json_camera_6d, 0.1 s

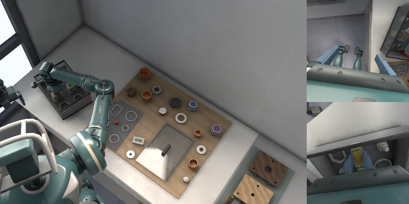R -503 -43 1794, -3 51 86, -62 -69 38, 28. L -637 32 1536, -3 51 86, 81 -49 31, 110. Base. Camera 2386, 3 -51 -86
{"right": {"position": [-0.503, -0.043, 1.794], "rotation": [-0.788, 0.520, -0.330, -0.615, -0.688, 0.384], "gripper": 0.028}, "left": {"position": [-0.637, 0.032, 1.536], "rotation": [-0.582, -0.710, 0.398, 0.813, -0.490, 0.314], "gripper": 0.110}, "base": [0.000, 0.000, 0.000]}

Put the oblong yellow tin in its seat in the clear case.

{"right": {"position": [-0.503, -0.042, 1.797], "rotation": [-0.788, 0.520, -0.329, -0.615, -0.688, 0.384], "gripper": 0.025}, "left": {"position": [-0.637, 0.032, 1.536], "rotation": [-0.582, -0.710, 0.398, 0.813, -0.490, 0.314], "gripper": 0.110}, "base": [0.000, 0.000, 0.000]}
